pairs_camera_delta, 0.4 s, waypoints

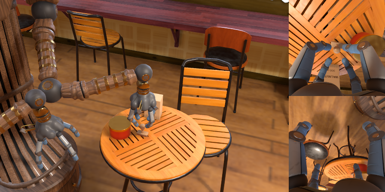R -382 239 1514, 20 80 56, 60 -55 58, 195, tips 0 -110 179, 109 0 179, 0 109 179, -109 0 179. L -8 124 1677, -1 80 60, -80 34 -48, 54, tips 0 36 179, 37 0 179, 0 -37 179, -38 0 179. Camera 1841, 1 -80 -60

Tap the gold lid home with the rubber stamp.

R: position x=+0 y=+0 z=+0 index index_x=+0 index_y=+0 index_z=+0 | L: position x=+0 y=+14 z=+11 grip=-14 thumb thumb_x=+0 thumb_y=-8 thumb_z=-2 index index_x=-12 index_y=+0 index_z=-4 middle middle_x=+0 middle_y=+11 middle_z=-4 ring ring_x=+11 ring_y=+0 ring_z=-4
